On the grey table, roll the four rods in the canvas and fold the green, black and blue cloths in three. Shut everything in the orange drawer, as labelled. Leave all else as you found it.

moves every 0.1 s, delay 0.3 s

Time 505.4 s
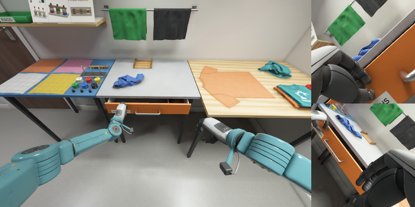C545 R546606312490596527465471589020t515529624i521564626m504564625e620583238 L452644381501571571499571429010t515466625i521441625m504441625e419588279 E500545

hold
hold
R497494507502503501500t500495500i500505500m500505500 L501493496499500500500t500505500i500495500m500492501
R494489514504505502500 L502486491498500500500m500491501
R492486518504506502500 L503483488497500500500m500495500e477492496
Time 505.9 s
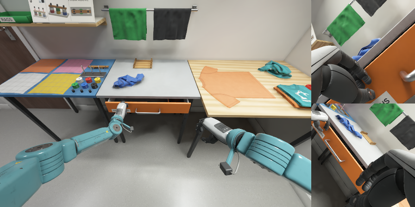C545 R546606312490596527465471589020t515529624i521564626m504564625e620583238 L452644383501571571499571429010t515466625i521441625m504441625e420588280 E500545

R492485518504506502500m500501500 L504481488497500500500i500499500m500501499e478490498
R491482520505506501500t500494500i500506500m500506500 L505477490497500500500t501506499i500495500m500497499e480489499
R490480522505506501500t500492500i500508500m500508500 L505473491497500499500t501511500i500489500m500492500e481488499
R488477524505506501500 L506466494498500499500t500512500i500488500m500489500e483484502
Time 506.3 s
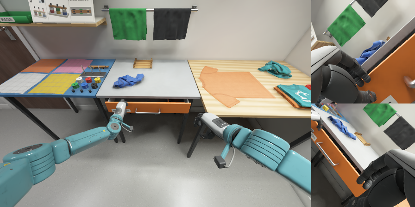C545 R544602317490594531471467590029t515525624i521569626m504569625e616587242 L453639380501572569499569428021t515470625i521436625m504433626e414586278 E500545

R487475525505506501500 L508461495498501500500t500509500
R486473527505505501500 L509458497497501500500i500496500
R486472528505505501500 L509456497497500500500
R486471528505505501500 L509455497498500500500e492479508
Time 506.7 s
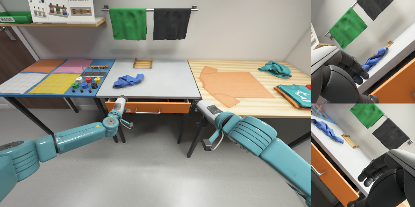C545 R540594327491592539480460590043t515518624i521576626m504576625e606592253 L455627376501575566500566425038t515479625i521427625m504426625e405581278 E500545

R486472527504505501500 L509456497498500500500e494477509
R487472527504505500500 L508456499498500500500e496478510
R487473527504504500500 L508455500498500500500e498479510
R487474526504503500500 L507455501498500500500e500478510
